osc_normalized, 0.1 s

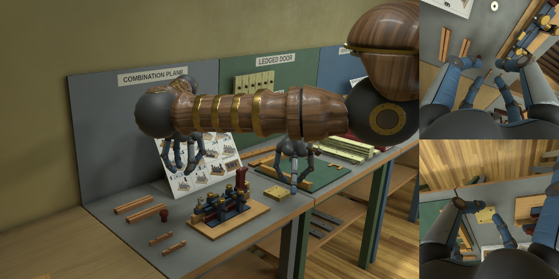R 619 -164 114, 0 0 -100, 72 69 0, 30, tips 0 -25 179, 147 0 157, 0 25 179, -146 0 157. L 778 223 198, -1 6 -100, -17 -98 -5, 46, tips 0 32 178, 33 0 178, 0 -33 179, -33 0 178. Base. Camera -248 854 728, 76 -55 -33, -58 -81 1

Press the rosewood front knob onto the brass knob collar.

[-0.001, 0.002, 0.001, 0.000, 0.000, 0.000, 0.70, 0.000, 0.000, 0.000, 0.000, 0.000, 0.000, 0.000, 0.000, 0.000, 0.000, 0.000, 0.000, 0.027, 0.128, -0.041, -0.015, -0.001, -0.052, 0.53, 0.000, 0.000, 0.000, 0.000, 0.000, 0.000, 0.000, 0.000, 0.000, 0.000, 0.000, 0.000, 0.000, 0.000, 0.000]
